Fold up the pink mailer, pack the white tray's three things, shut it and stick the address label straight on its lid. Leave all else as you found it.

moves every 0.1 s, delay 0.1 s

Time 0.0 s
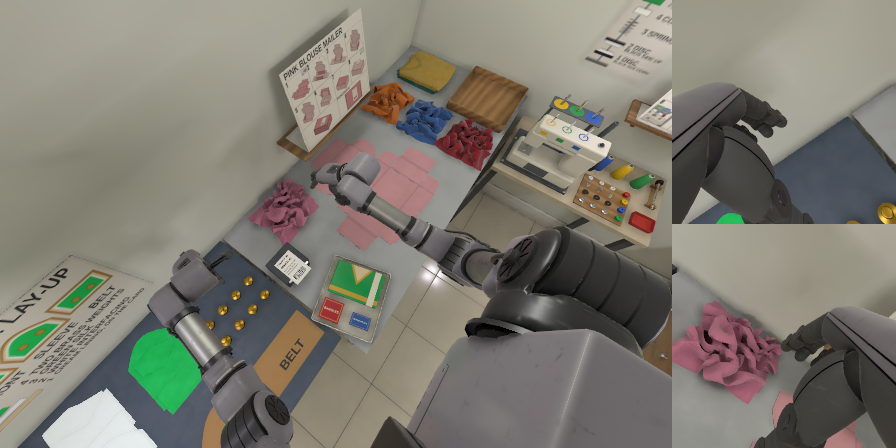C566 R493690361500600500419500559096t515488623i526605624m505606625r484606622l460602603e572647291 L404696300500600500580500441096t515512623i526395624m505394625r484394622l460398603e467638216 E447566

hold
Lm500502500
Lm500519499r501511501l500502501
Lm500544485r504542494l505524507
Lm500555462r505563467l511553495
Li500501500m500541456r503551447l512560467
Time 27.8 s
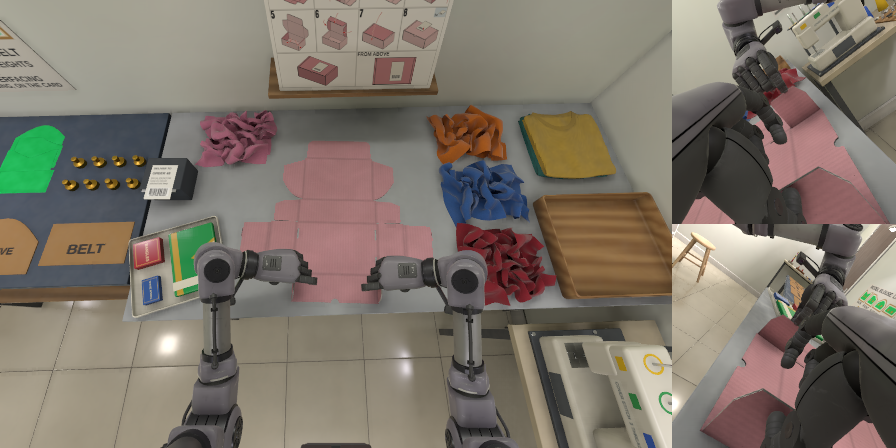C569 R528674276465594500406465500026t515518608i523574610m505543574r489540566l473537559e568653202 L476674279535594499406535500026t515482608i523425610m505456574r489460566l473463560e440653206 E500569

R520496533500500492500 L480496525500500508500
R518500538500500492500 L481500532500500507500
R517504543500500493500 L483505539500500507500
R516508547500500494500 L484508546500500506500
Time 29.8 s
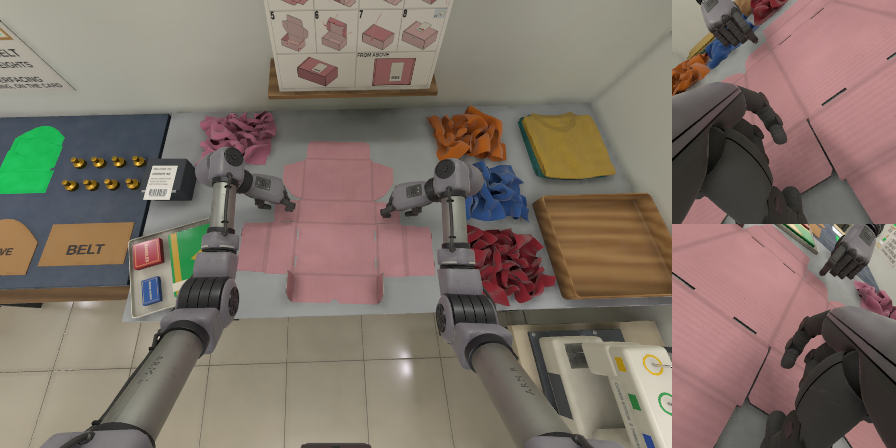C569 R545690328491600500400491503025t515518608i523574610m505543574r489540566l473537559e561639253 L456691334509600499400509503025t515481608i523425610m505456574r489460566l473463560e440632262 E500569

R498512501 L504512501
R498507500 L504507500
R495505498 L505505498
R493504498 L506504498
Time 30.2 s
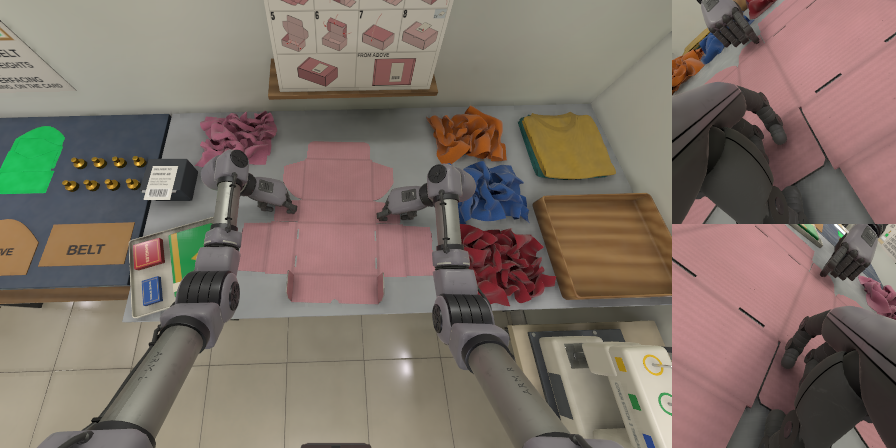C569 R544694329492600501400492503025t517518607i523573609m505543574r489540566l473537559e560639253 L457694335508600499400508502026t516482607i523426609m505456574r489460566l473463560e441631262 E500569

R495500498499500503500 L506500498500501498500
R497494497500500505500t499501502 L504494497500501495500t499499502
R497486498500500509500t499502501 L504485497500500490500
R495478499500500513500t499503500 L505478499500500487500t499497500
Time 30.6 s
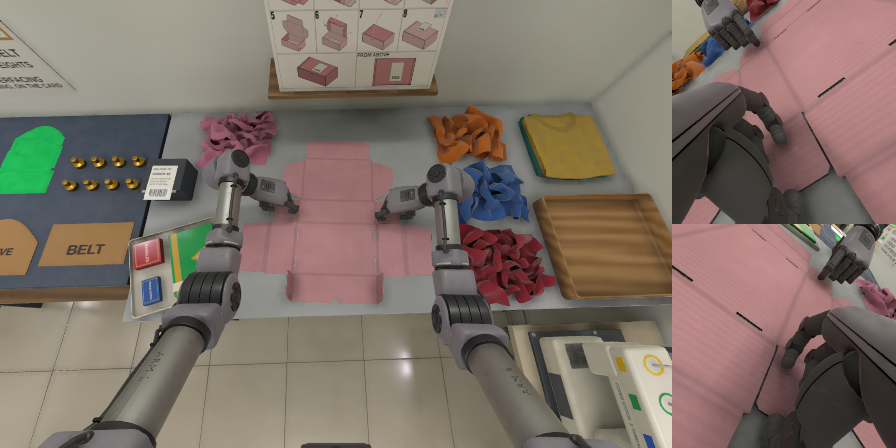C569 R542692328488599501401488503028t515515610i523574610m505543574r489540566l473537559e562639252 L458692335512599499401513503028t515484609i523425610m505456574r489460566l473463560e439632262 E500569

R491474501501500517500t500505499 L508475500499500484500t500495499
R488474501501500519500 L513474500499500481500
R484476501500500521500t500508498 L517476499499500479500t500492498
R479478500500499521500t500509498 L521479499499500479500t500491498
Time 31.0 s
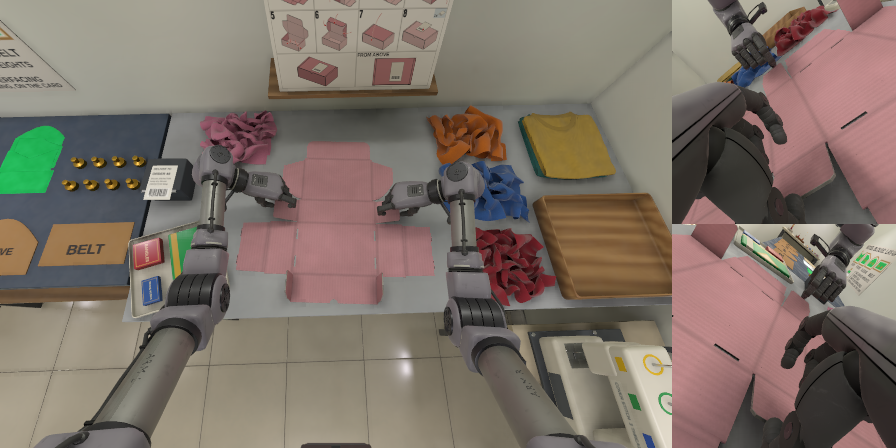C569 R539681329466594502406466503030t516513609i523574610m505543574r489540566l473537559e568639252 L461681335534594499406534502030t515486609i523425610m505456574r489460566l473463560e433631261 E500569

R476484500500499521500t499509499 L524485498499501479500t500491499
R475490499500500520500t499508500 L525491497499501480500t500492500
R475497499500500517500 L525497497499500484500t499497501
R477500499501500511500 L524502497499500489500t499502502
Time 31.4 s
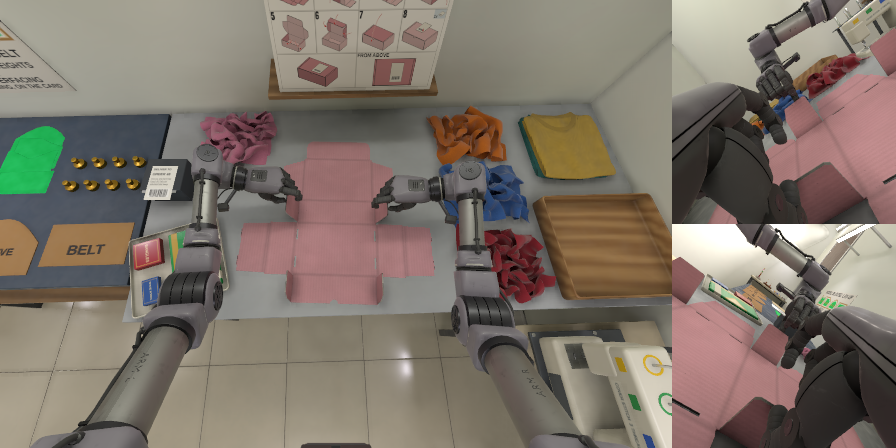C569 R529674329442581501419442503021t515523608i523574610m505543574r489540566l473537559e569638252 L471674335558581498419558502018t516474606i523425610m505456574r489460566l473463560e433630262 E500569

R478505501501500504500t500499500 L525507498500500495500t499504502
R478511500500500498500 L523510499500500501500t500504501
R476514500500500495500t500497501 L523515499500500505500t500504501
R478516500500500494500t500497501 L522517499500500507500t500504501
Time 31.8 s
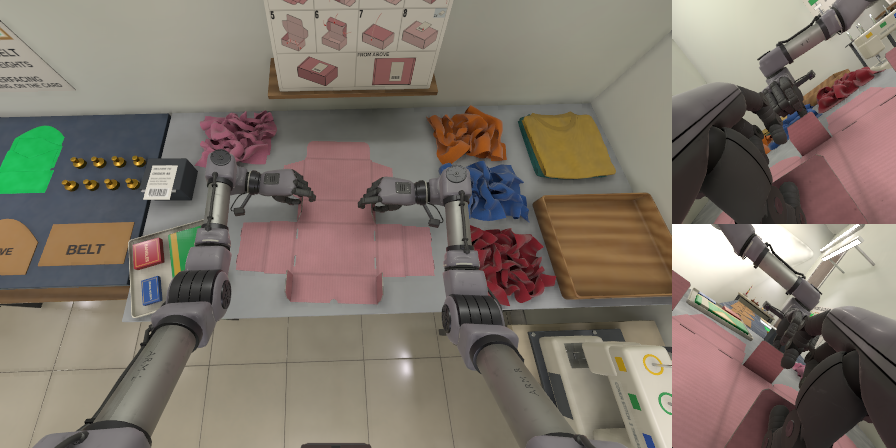C569 R520677329439579502421439502021t515523608i523574610m505543574r489540566l473537559e562639253 L481677334561579497421561502022t515478609i523425610m505456574r489460566l473463560e439631263 E500569

R480518500500500494500t500497501 L520518499501500506500t500504501
R483519501500500495500t500497500 L517519499501500505500t500503500
R487519500500500497500t500497500 L513519499
R491517500 L509517500t500501499
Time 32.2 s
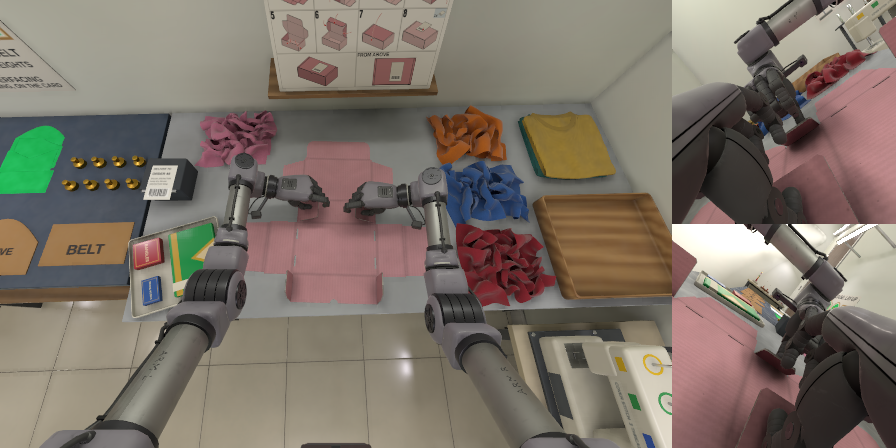C569 R512685329445583501417445502025t515519608i523574610m505543574r489540566l473537559e555638254 L489685334555584498416555503026t515482609i523425610m505456574r489460566l473463560e445629265 E500569

R495512500t500498500 L505512500
R497511499 L504512498t499500499
R497512497
Rt497500500 Lt495500500
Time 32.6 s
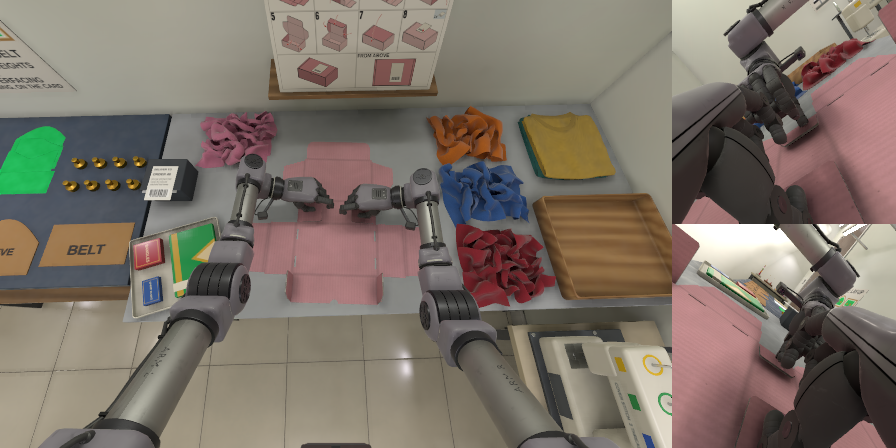C569 R511687330448585502415447503026t518518608i523574610m505543574r489540566l473537559e554638255 L489687335552585499415552502025t520482608i523425610m505456574r489460566l473463560e446628266 E500569

Rt496500500
Rt495499501
Lt492502500
Rt494499500 Lt491502500
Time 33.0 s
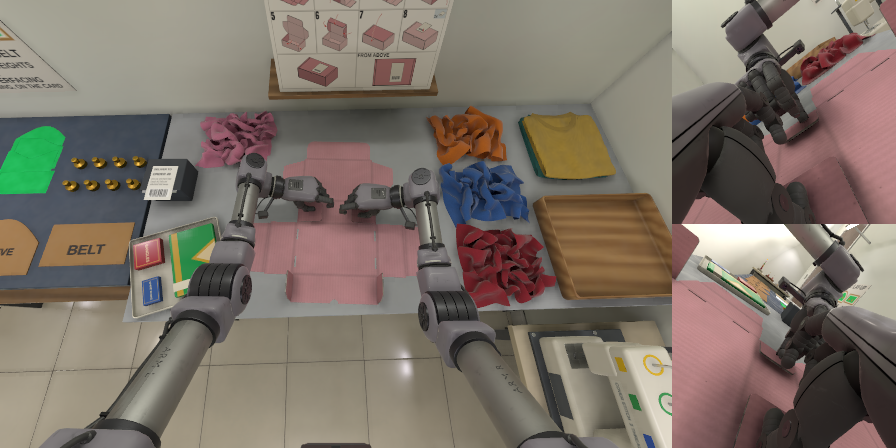C569 R511687330449586502414449503025t518519608i523574610m505543574r489540566l473537559e553638254 L489688336550586499414550501025t521481608i523425610m505456574r489460566l473463560e447628265 E500569

R498509496500498504500t494499500 L504509492500502495500t490502500
R504498496500498501500t493499500 L498498493500502499500
R510484496500499497500 L491484494500502502500t489502500
R517474498499499495500t497498500 L484473497500502504500t494502500
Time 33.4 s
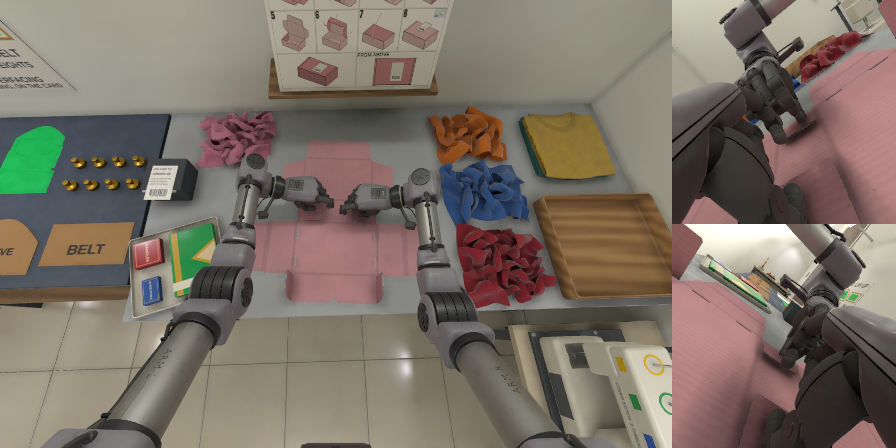C569 R512686329451587502413451503025t513519608i523574610m505543574r489540566l473537559e553639253 L488686334548588498412548501025t513481608i523425610m505456574r489460566l473463560e447632262 E500569

R521474500499499495500 L479473500501501505500
R524479500500499494500t503500500 L478479500501501505500t504500501
R525484497500500494500t504501500 L479484497500500506500t506499501
R527489493499500493500 L481488492500500508500
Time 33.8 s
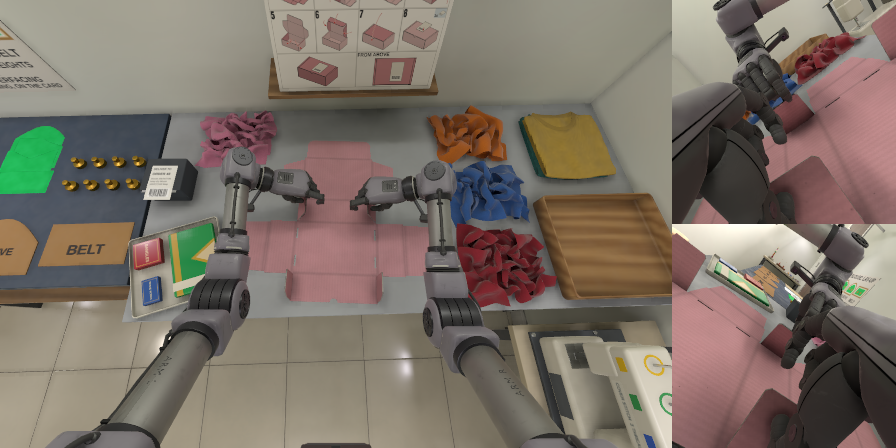C569 R521676329460592501408460502026t513518608i523574610m505543574r489540566l473537559e558640251 L479676334540592499408540503026t511483608i523425610m505456574r489460566l473463560e443635259 E500569

R530492490499500492500 L485490488500500511500t503499500
R533495487500500492500t501500500 L491493484500501513500
R535498484500500492500 L495494481500501514500
R536503481499500493500 L501496481500503514500t500504500i500497500
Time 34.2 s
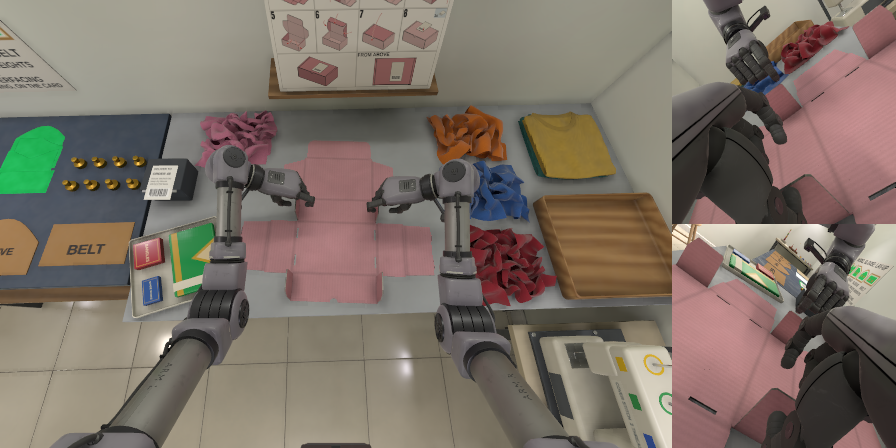C569 R535673324471596501404471503025t515519608i523574610m505543574r489540566l473537559e565642246 L473672328524597499403524503025t515482609i523425610m505456574r489460566l473463560e446639253 E500569

R535506478499500494500 L508497483501506514500t500506504i500493505
R536509475500499494500 L513499485502507514500t500510510i501491510
R535512475500499494500 L516504487504505514500t500511513i501489513
R530514476499500494500 L512512490502505510500t500511511i501490510
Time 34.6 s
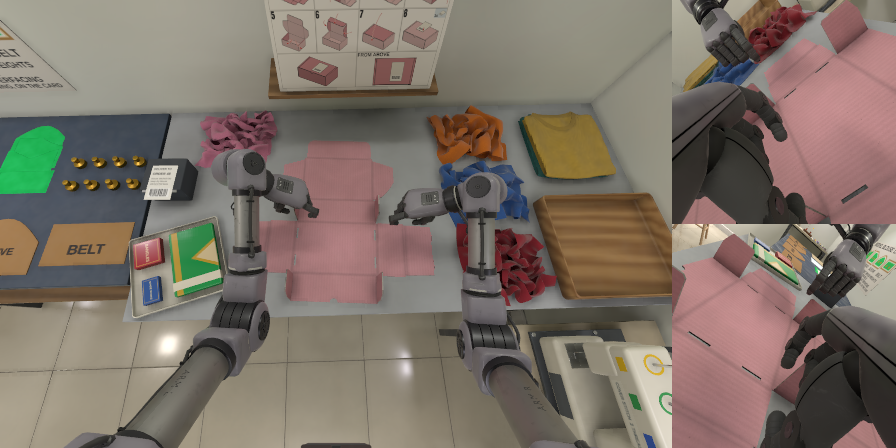C569 R551676315480598501402480502025t515518608i523574610m505543574r489540566l473537559e577644237 L475672322504600501401504510038t515490616i524417618m505456574r489460566l473463560e460640249 E500569

R526514479499500495500 L507523493498506505500t500509506i501490505
R521514483500500496500 L502533496497505502500
R518514485500500496500 L501538498
R515515486500500496500 L501533499t500502500
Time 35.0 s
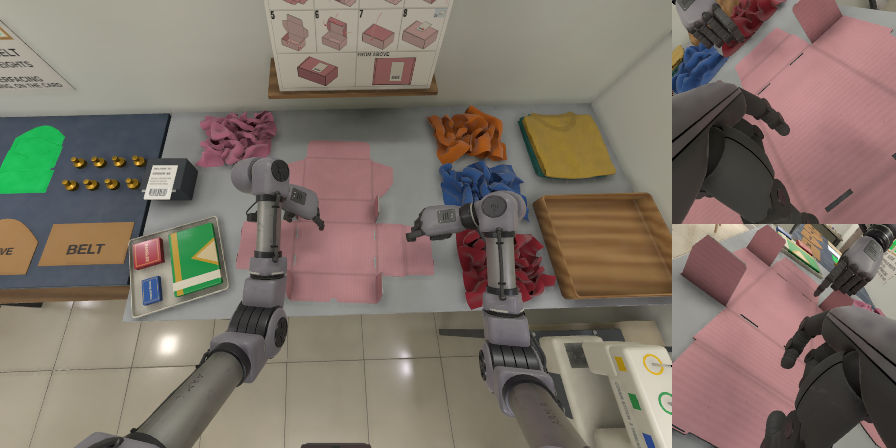C569 R562682306487599501401487503025t515518608i523574610m505543574r489540566l473537559e584645229 L478683319498600500401498517054t515500624i525405625m505456574r489460566l473463560e462640248 E500569

R512515487500500496500 L500521499t500502500
R507512492 L499514498
R503505497 L499515494
L500517492i500502501
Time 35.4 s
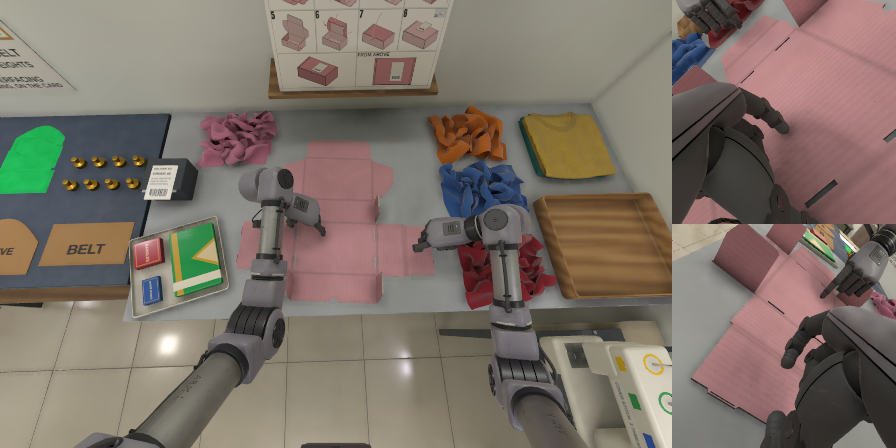C569 R566687302491600501400491503025t515518608i523574610m505543574r489540566l473537559e586645225 L478690319499600500402499517057t515502624i525403625m505456574r489460566l473463560e461641247 E500569

L501516491
R501501497
Li500502501
Li500502501
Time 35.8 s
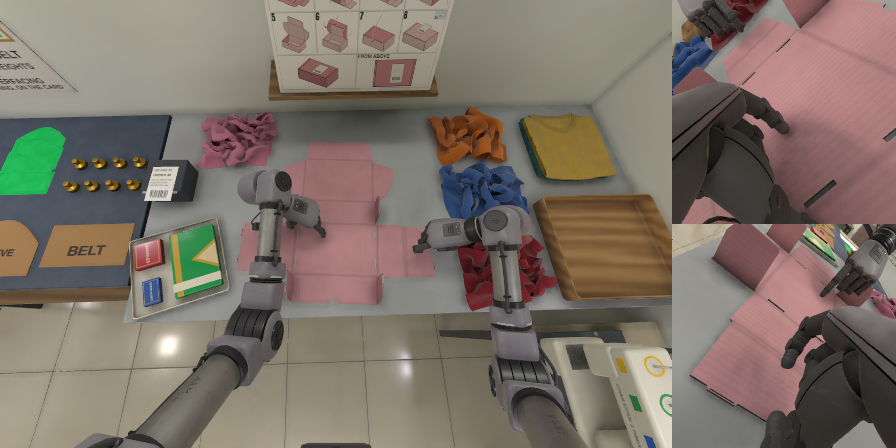C569 R566687302491600501400491503025t515518608i523574610m505543574r489540566l473537559e586646224 L478690318500600500401500517058t515503624i525404625m505456574r489460566l473463560e461641246 E500569

hold
Lt501498501i500503502
R502500495
R502501494
R502501494 Li500501500
Lt501491501i500507501m500500499r500500499l500500499
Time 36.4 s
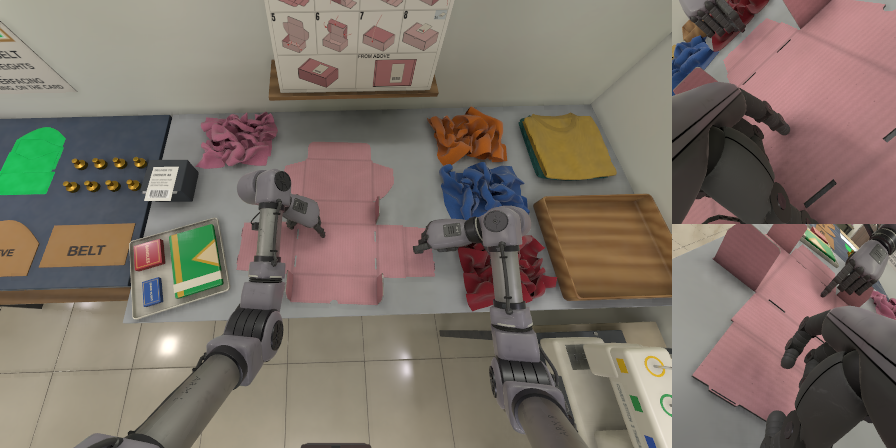C569 R566687301491600501400491503025t515518608i523574610m505543574r489540566l473537559e587646224 L478690318501600500401501517057t515503625i525405627m505456574r489460566l473463560e461641246 E500569

Lt501482501i499516501m500500497r500500497l500500497
Lt501474501i498524501
R501503497 Lt501476501i498522501m500500497r500500497l500500497
R501509498 Lt501479501m500500497r500500497l500500498
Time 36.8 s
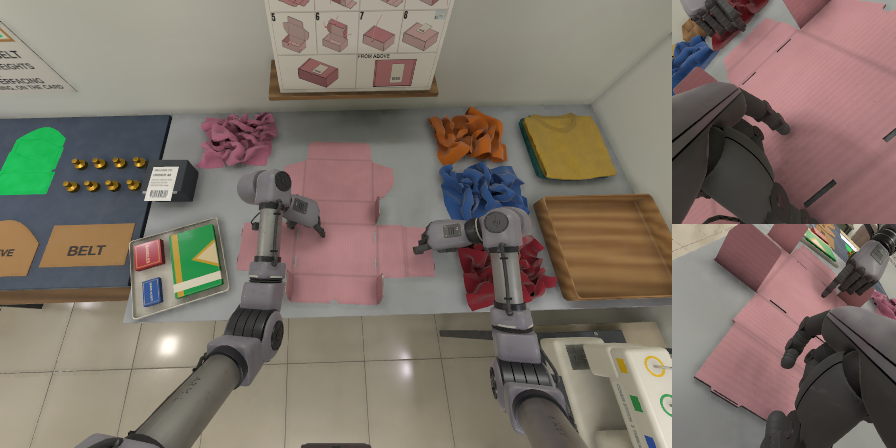C569 R566687301491600501400491503025t515518608i523574610m505543574r489540566l473537559e587646224 L478689318500600500401500517053t514499625i525406626m505456572r489460563l473463557e461641246 E500569

R499515498499501500500 Lt502484500i499518500m500500497l500500498
R498517498 Li499517501m500500497r500500497l500500498
R497515497 Lt502487500i499516501m500500497r500499497l500500498
R498510497 Lt501489500i499514501m500500497l500499498
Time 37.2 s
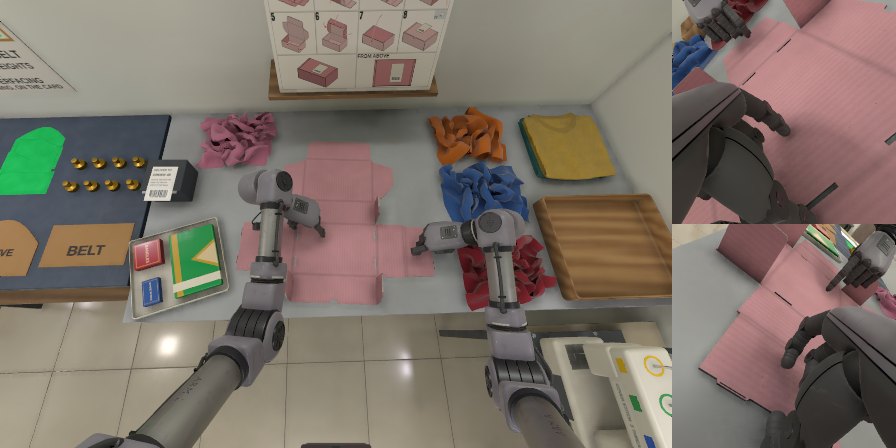C569 R566693302491600500400491504025t515518608i523574610m505543574r489540566l473537559e583647224 L479689318500600500401500517049t514495625i525406626m505456568r489460560l473463555e461641246 E500569

R497506496 Lt501493500i499511501m500500497r500499498l500499498
R494506496 Lt501495500i499509500m500500497r500499498l500499498
R493503496500500502500 Lt501497500i499507500m500499498
R495498496500500505500 Lt501499500i500505500r500499499l500499499
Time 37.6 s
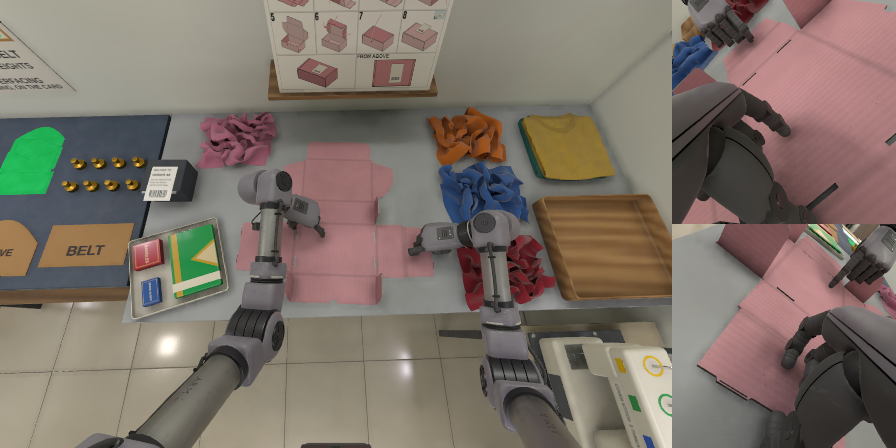C569 R564694302492600500400492504025t516518607i523573609m505543574r489540566l473537559e582647224 L479690318500600500401500517050t514497625i525407626m505456564r488458557l473462552e461641246 E500569

R497492496500500509500t499502501 Lt501500500i500504500m500499501r500500501l500499500
R496484496500500513500 Lt501501500i500502501m500500503r500500502l500500502
R494478497501500516500 Lt501502500i500501501m500501504r500501504l500500503
R491476497501500518500t500505499 Lt501503500m500501504r500501504l500501503
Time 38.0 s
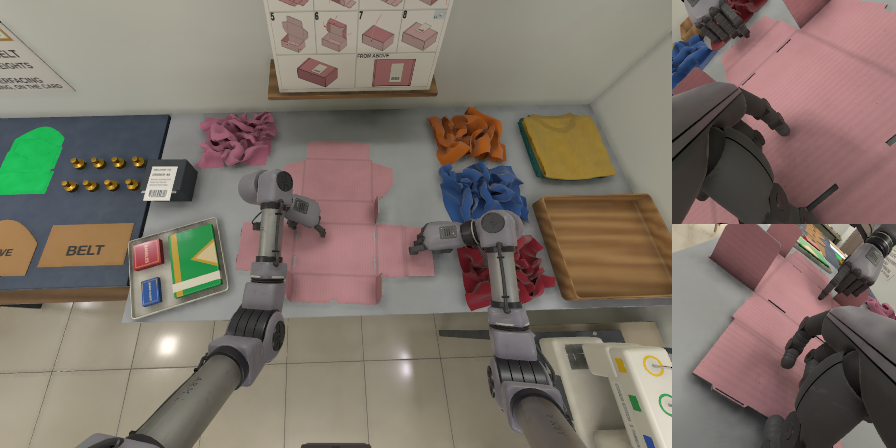C569 R563689302479598501402479504029t515515610i523574610m505543574r489540566l473537559e589644224 L479689318500600500402500517051t514497625i525407625m505455565r488458558l473461553e461641246 E500569

R488477497500500518500t500507499 Lm500501504r500501504l500501503
R485479498500500517500t500508498 Li500499500m500500503
R490486497500500512500 Lt501503500m500500503r500501502l500500502
R505498497500500503500t501509499 Li500498500r500500502l500500502
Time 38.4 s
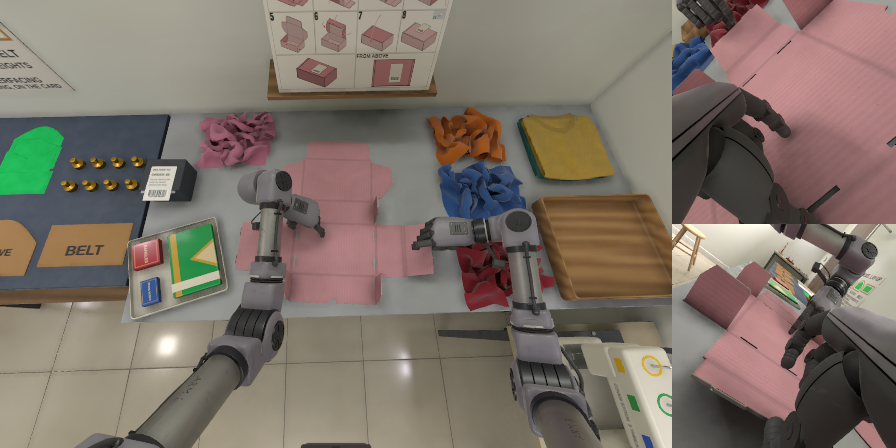C569 R559678302457590502410457504028t515515608i523574610m505543574r489540566l473537559e595642223 L479690318500600500402500517051t514498625i525408626m505457570r489459562l473462556e461641246 E500569

R517514496500499493500t501508499 Lm500500502r500500502
R518530496499499486500t501502500
R512532496499500486500t500497501
R505519496t500495501 Li500499500m500500501l500500501
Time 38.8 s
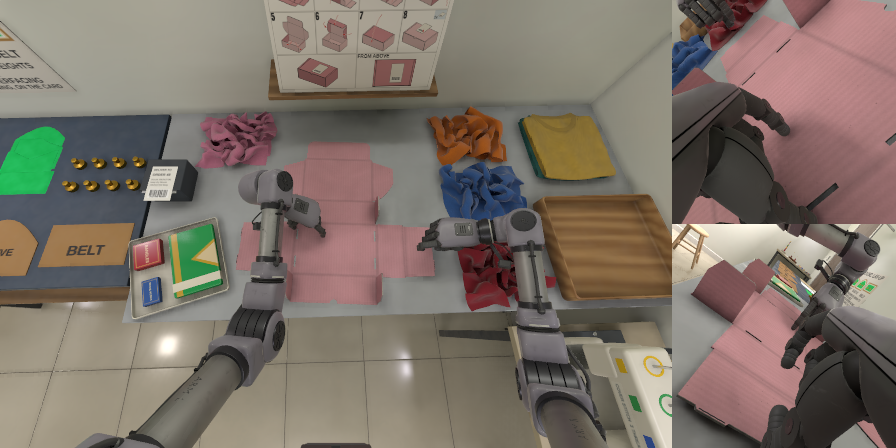C569 R566686302468595501405468503021t516523608i523574610m505543574r489540566l473537559e593642224 L479689318499600500402499517050t514497625i525407626m505457572r489459564l473462558e462641246 E500569

R502506497500500497500
hold
hold
Lr500500501
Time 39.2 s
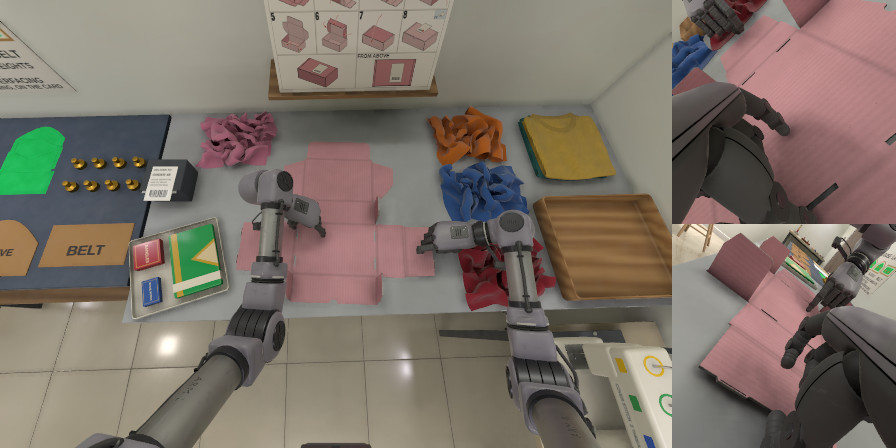C569 R567689302472596501404472503025t516519609i523574610m505543574r489540566l473537559e593643224 L479689318499600500402499517050t514496625i525406625m505457573r489459564l473462559e462641246 E500569

hold
R499502497
hold
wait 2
R499508497499500499500
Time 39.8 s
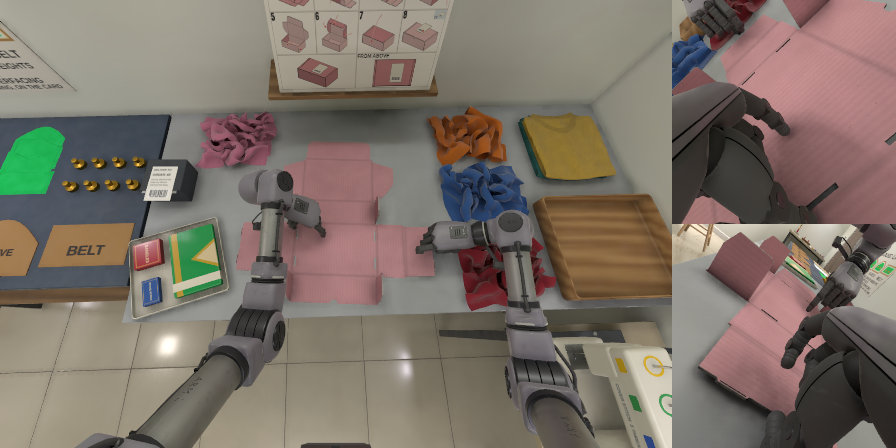C569 R566689302472596501404472503025t516519609i523574610m505543574r489540566l473537559e592643224 L479689318499600500402499517050t514496625i525406625m505457573r489459565l473462559e462641246 E500569

R496514497
R490512497
R486505497500500501500
R481501496500500507500
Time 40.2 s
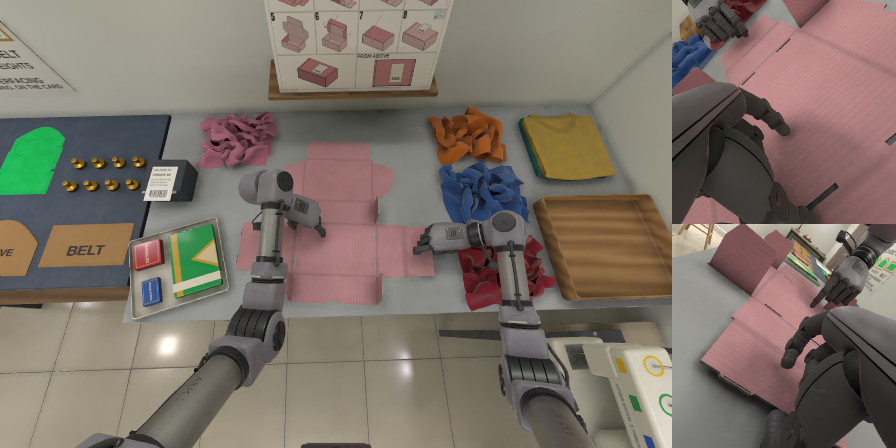C569 R564692302474596501404474503025t516519608i523574610m505543574r489540566l473537559e588645225 L479690318499600500402499517050t514497625i525407625m505457573r489459565l473462559e461641246 E500569

R478496496501500513500
R478485497501500518500
R480472498501500521500t499506499
R483465499501500521500t498507498
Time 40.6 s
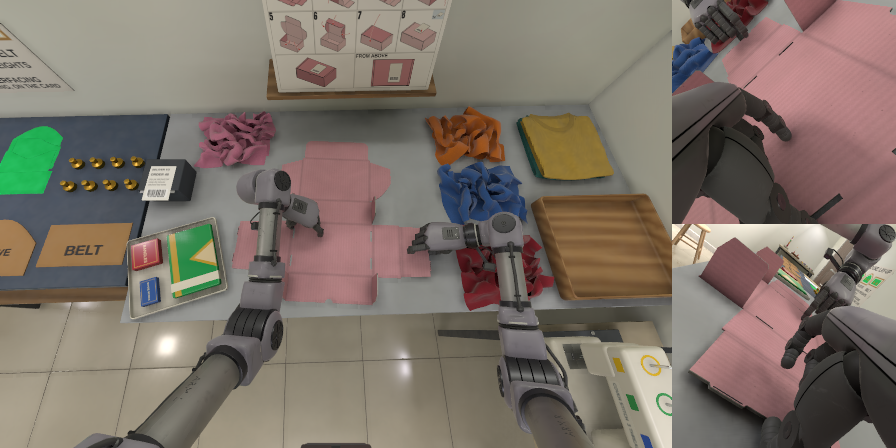C569 R559687302458591502409458503030t517513610i523574610m505543574r489540566l473537559e592643224 L478689318501600500402501518051t515502625i524416625m505457573r489459565l473462559e460641247 E500569

R481466499500500519500t497508499
R478468498500500516500t498507500
R481469498500500512500
R479472498500500508500
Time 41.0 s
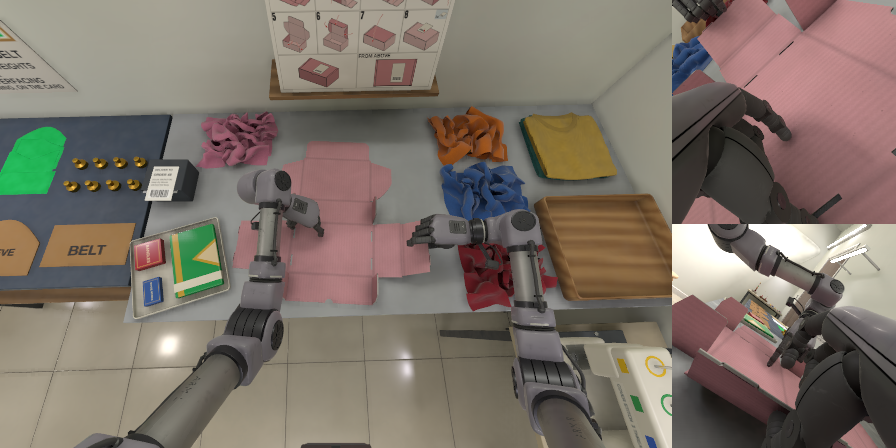C569 R551672302437578502422437503024t515520608i523574610m505543574r489540566l473537559e595642223 L478689318500600500402500518050t515500625i524413625m505457573r489459565l473462559e461641246 E500569

R475476498
R471480498500500500500
R470484498500500497500t500501500
R474489496500500494500t501500500
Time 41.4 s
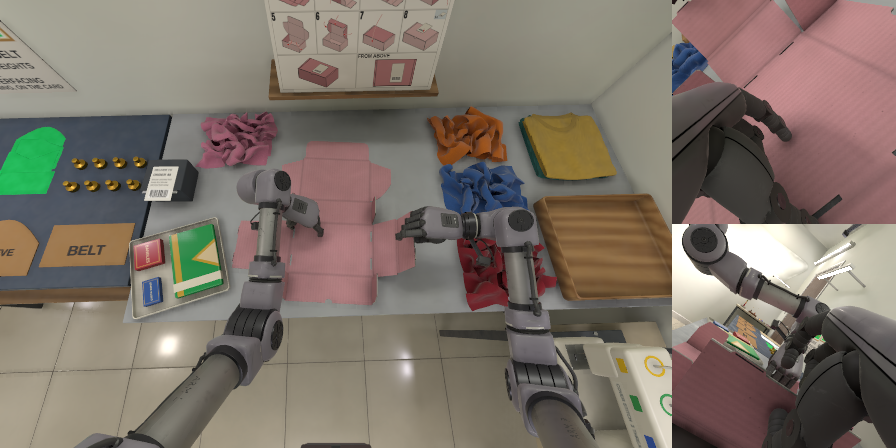C569 R539662303435576502424435503023t515521608i523574610m505543574r489540566l473537559e589645223 L478689318501600500402501518050t515500625i524414625m505457573r489459565l473462559e461641246 E500569

R482493493499500493500
R497498486499500495500t501499500
R512503478
R523507472t501499500
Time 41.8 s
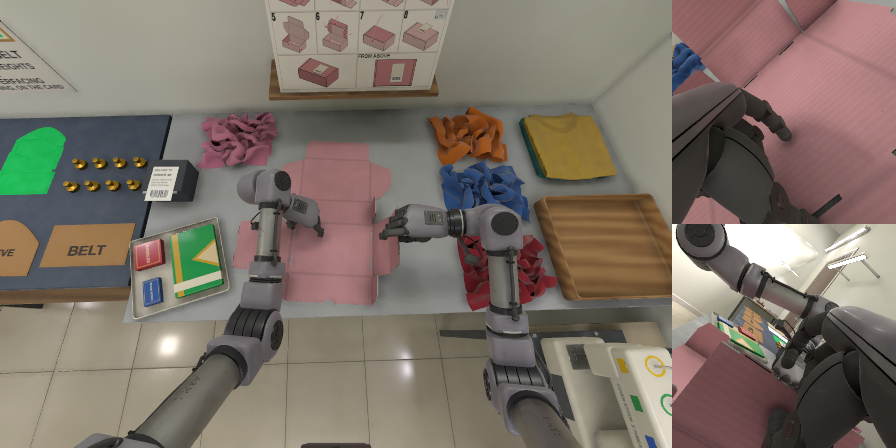C569 R534659299441581502419441503024t515520608i523574610m505543574r489540566l473537559e588646219 L478689318500600500402500518050t515500625i524413625m505457573r489459565l473462559e461641246 E500569

R526507469500500499500
R521505467500500495500
R515503464499500491500
R510502463499500489500
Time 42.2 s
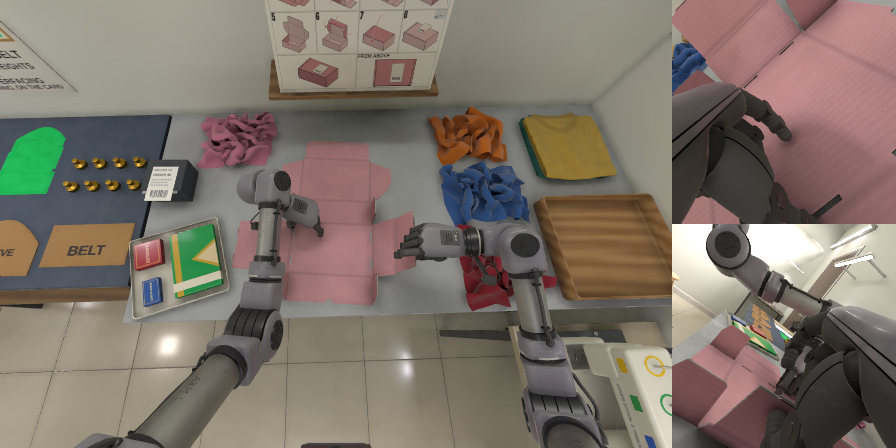C569 R543661287446584502416445503025t516519608i523574610m505543574r489540566l473537559e602640207 L478689318501600500402501518050t515501625i524414625m505457573r489459565l473462559e461641246 E500569

R507502464499500489500t500503500i500498500
R499503476499500492500i500498499
R491505487499501494500t500506499i500495498m500500498r500500499l500500499
R487506494499501495500t499500500i500499500m500501500r500500501l500501500
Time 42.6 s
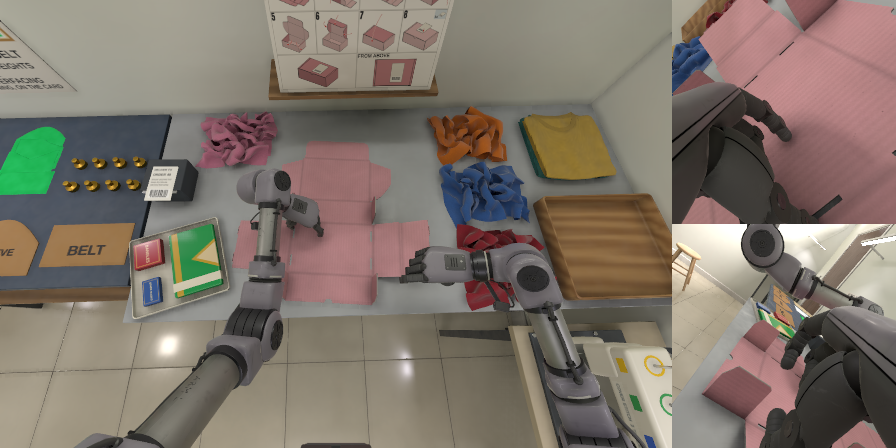C569 R544663276458591502409458504022t516521608i523572609m505543574r489540566l473537559e604639198 L478689318501600500402501518051t515501625i524414625m505457573r489459565l473462559e461641246 E500569

R487507494500502495500t500501500i500498500m500500499r500501500
R487506495500502495500t500504499i499495499m500500498r500501498l500501498
R487506494499501495500t500499500i500500501m500500501r500499500l500499500
R487506494499501495500i500502501r500499501l500499501
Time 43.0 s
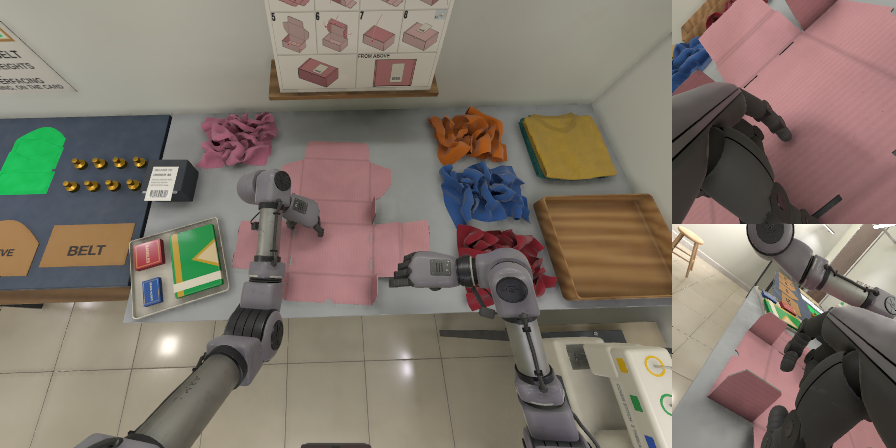C569 R538665274464593503407464506016t516525608i523568608m505544572r489541565l473538558e589646196 L478689318501600500402501518050t515501625i524414625m505457573r489459565l473462559e461641246 E500569

R486507494499501495500m500500502
R486507494499502495500
R487506494500502495500
R488506494500501495500
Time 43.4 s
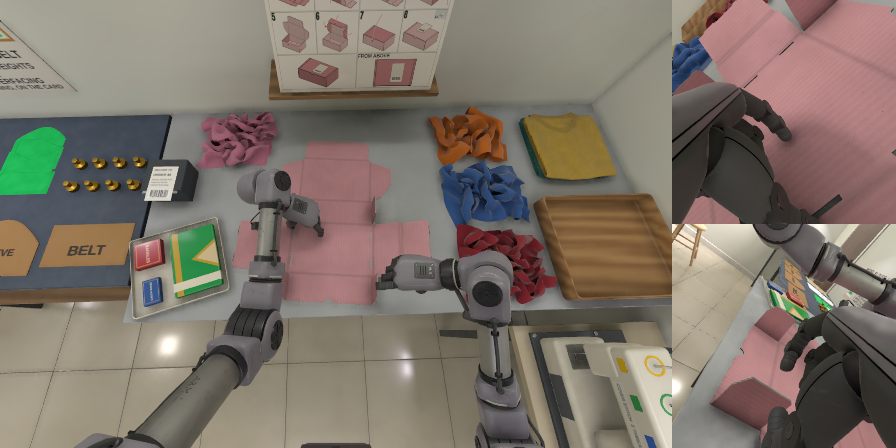C569 R532668273471596503405471509021t515522608i523571610m505544574r489540566l473537560e570652195 L478689318500600500402500518050t515501625i524414625m505457573r489459565l473462559e461641246 E500569

R488506494499501495500
R493504495
hold
hold
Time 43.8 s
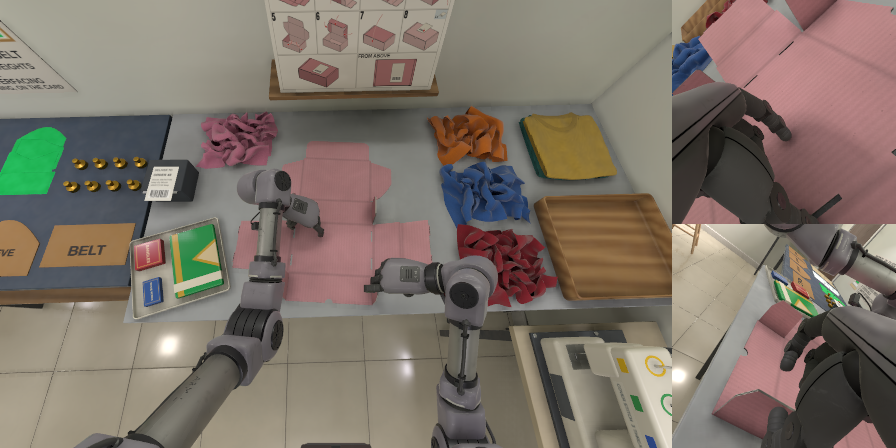C569 R528670272475597503404475510021t515522608i523571610m505544574r489540566l473537560e557653195 L478689318500600500402500518050t515500625i524413625m505457573r489459565l473462559e461641246 E500569

hold
hold
R501501498
R500505497t500501500i500499500
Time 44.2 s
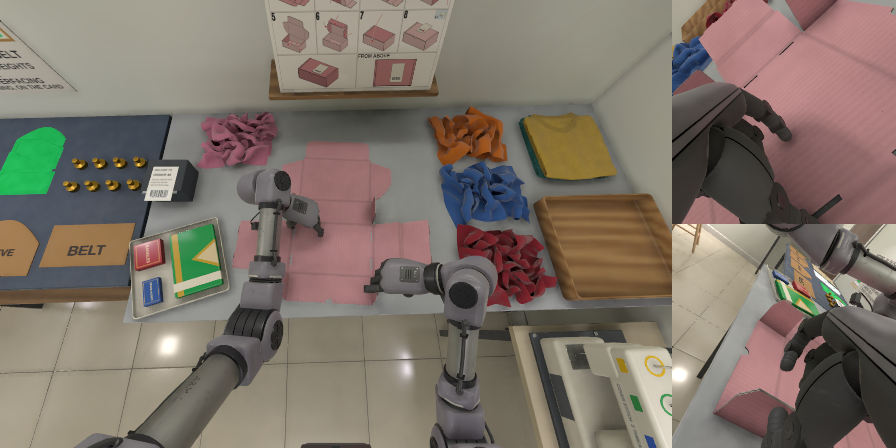C569 R528670272476597503404475510021t515522608i523571610m505544574r489540566l473537560e557653195 L478689318501600500402501518050t515501625i524414625m505457573r489459565l473462559e461641246 E500569

R498512497t501504499i500496499m500500499r500500499l500500499
R496518496500501500500t500501500i500499500m500499500r500501500
R495519496t500502499i500498499
R496520496500501499500t500505499i500495498m500500497r500500498l500501498
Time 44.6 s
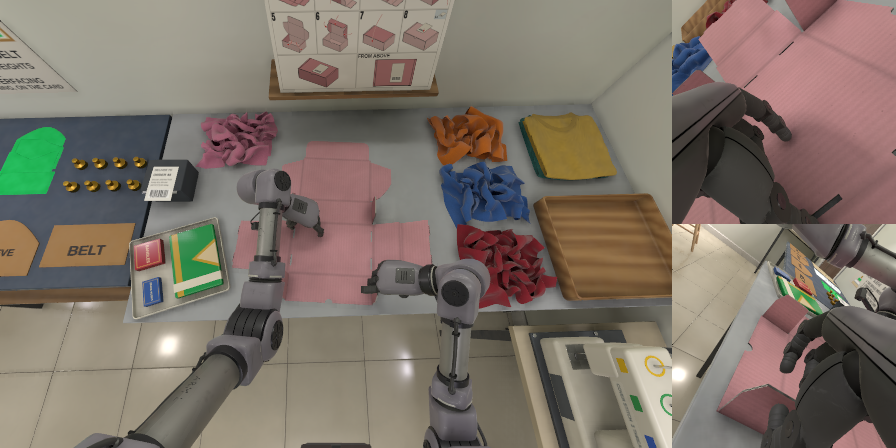C569 R526676272475597503404475511017t516524608i523569609m505543574r489540566l473537559e552653193 L478689318501600500402501518050t515501625i524414625m505457573r489459565l473462559e461641246 E500569

R496519497t500499500i500499500m500501500r500499500l500500501
R497515497t500499501i500502501l500500501
Rr500500501
R502506496t500502501i500497501
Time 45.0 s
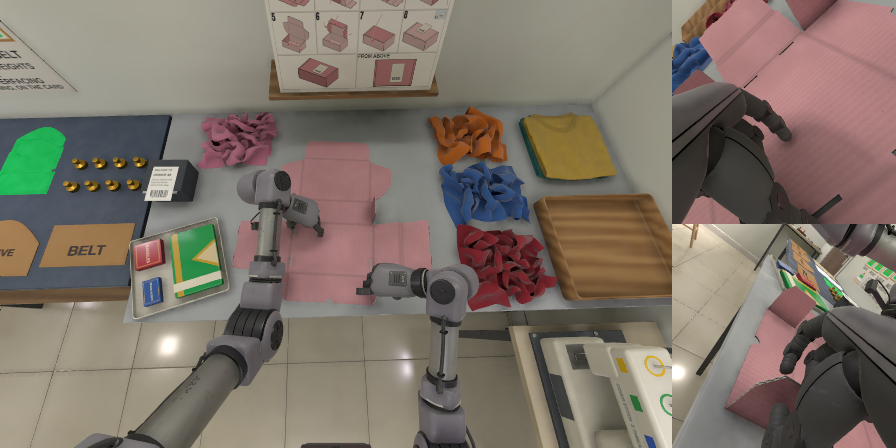C569 R524681272476597504404476511017t516524608i523569609m505544570r489540566l473537559e548652192 L478690318501600500402501518050t515501625i524414625m505457573r489459565l473462559e461641246 E500569

R502506496t500505500m500499505
Ri500495500
Ri500495500
Ri500495500m500500505
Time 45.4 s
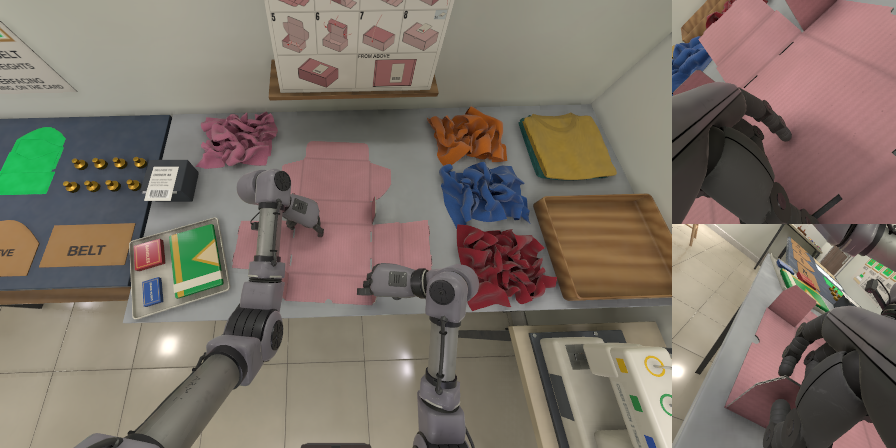C569 R524681272476597504404476511010t516529608i522563610m505544569r489540566l473537559e548652192 L478690318500600500402501518050t515501625i524414625m505457573r489459565l473462559e461641246 E500569

Rt500501500i500495500
Rt500502500i500495500
Rt500503500i500495500
Rt500504500i500495500
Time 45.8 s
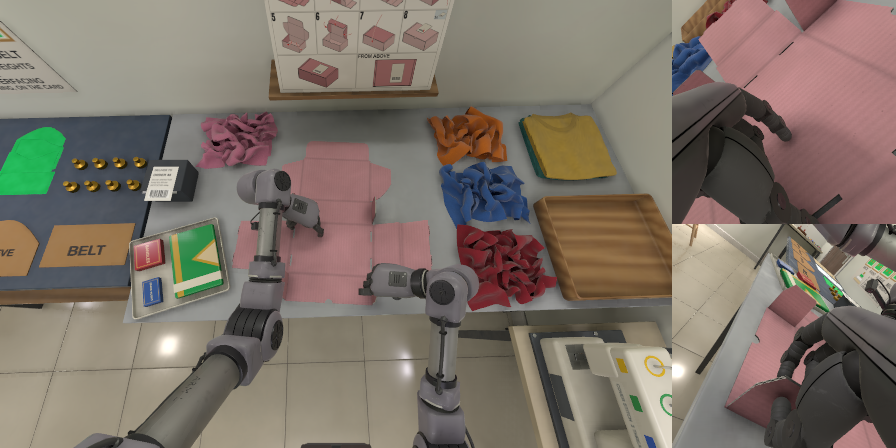C569 R524681272476597504404476511004t516531608i522557610m505544569r489540566l473537559e548652192 L478690318500600500402501518050t515501625i524414625m505457573r489459565l473462559e461641246 E500569

Rt500504500i500495500
Rt500504500i500495500
Rt500504500i500496500
Rt500500499i500499499
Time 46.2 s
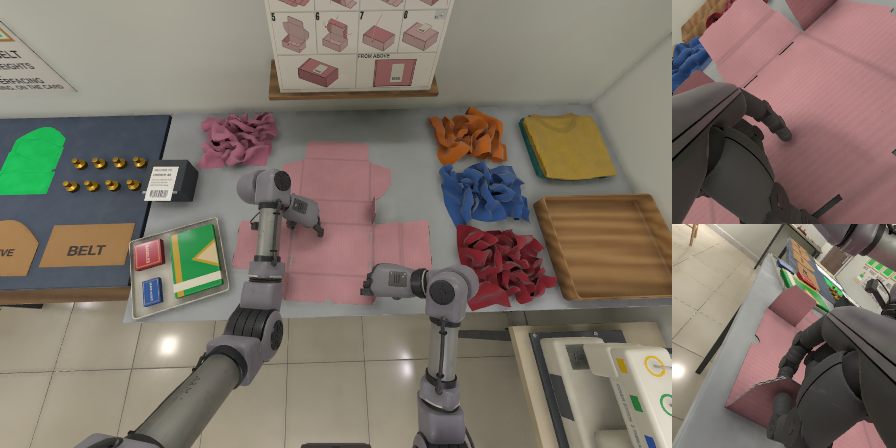C569 R524681272476597504404476511000t516535609i521551610m505544570r489540566l473537559e548652192 L478690318500600500402501518050t515501625i524414625m505457573r489459565l473462559e461641246 E500569

Rt501504498i500496497m500500504r500500499l500500499
R501504500499500500500t501510495i499491493m500500501r500500497l500500498
R501499506500500500500t502517491i499486489m500500499l500500497
R501496513501500500500m500500498r500500497
R500495517502500500500t502519490i499486490m500500497r500500497l500500498
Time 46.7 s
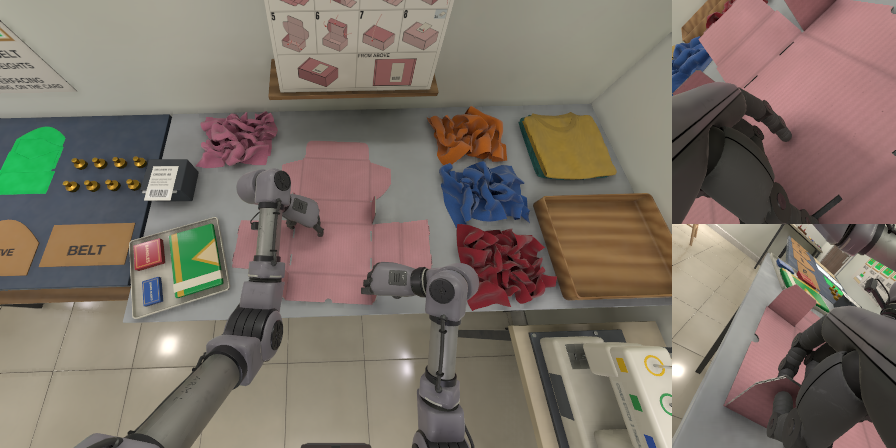C569 R524680274477597505404476511000t517535608i521549608m505544569r489540563l473538557e548653195 L478689318501600500402501518051t515501625i524414625m505457573r489459565l473462559e461641247 E500569

R500496519503500500500m500500497l500500498
R500500519503500501500m500500497r500500497l500500498
R501504518503500501500t500518491m500500497r500501497l500500498
R501507515503500500500
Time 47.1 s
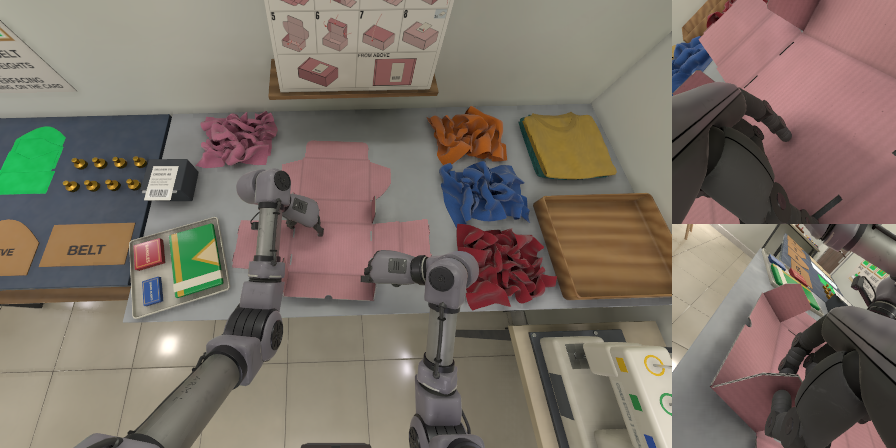C569 R524678281476597508404475511000t518536607i521550608m505544565r489540560l473538555e548653201 L478689318501600500402501517051t515501625i524414625m505457573r489459565l473462559e461641246 E500569

R501510514i499485491m500501498r500501498l500501498
R502512515502499500500
R503514516503499500500i499485490r500501498l500501498
R502517515503499500500
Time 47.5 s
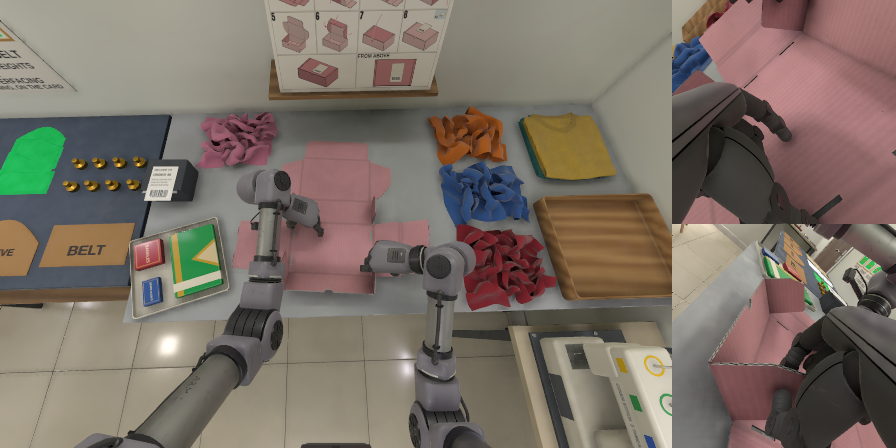C569 R524679289477597512404476510000t518536607i521549608m505547562r488541557l473538553e549653206 L478690318501600500402501517051t515501625i524414625m505457573r489459565l473462559e461641246 E500569

R502519513503500500500
R502520512503500500500r500501499l500501499
R503519508503500500500
R502515502
